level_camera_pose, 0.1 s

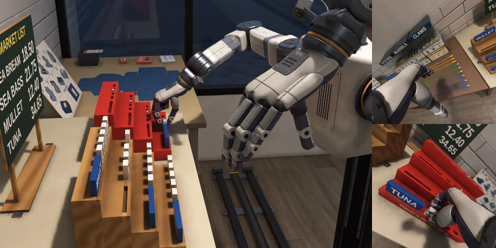R -75 552 1328, -9 100 -2, -99 -9 -12, 7, tips 15 35 124, 23 58 125, 6 57 125, -10 42 56, -22 42 51. L 111 255 519, 0 100 0, 95 0 31, 96, tips 15 12 123, 21 -106 124, 4 -106 125, -13 -107 122, -28 -104 102. Camera 620, 0 39 92, 100 1 0
R481638582491600498401491488007t500500500i500500500m500500500r500500500l500500500 L528564380500600500595500531096t500500500i500500500m500500500r500500500l500500500

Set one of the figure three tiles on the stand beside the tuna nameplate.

R481638582491600498401491488000t502514495i499493497m500494498r499500500
